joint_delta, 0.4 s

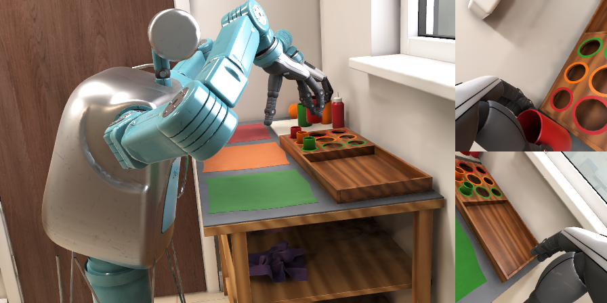R joints 136 58 -70 125 100 -86 42, 480 -180 218, 0 0 -100, 87 50 0, 96, tips 15 -12 123, 21 106 124, 4 106 125. L joints -10 111 43 106 92 -62 23, 596 391 127, -1 9 -100, -99 15 2, 44, tips 15 -17 124, 22 -75 125, 4 -76 125. Torso joints 71. Base. Camera 405 -1194 442, -6 96 -28, 100 4 -9

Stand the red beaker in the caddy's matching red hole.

L486530508547511543571485t501482497i499512498m500507499 B500500500
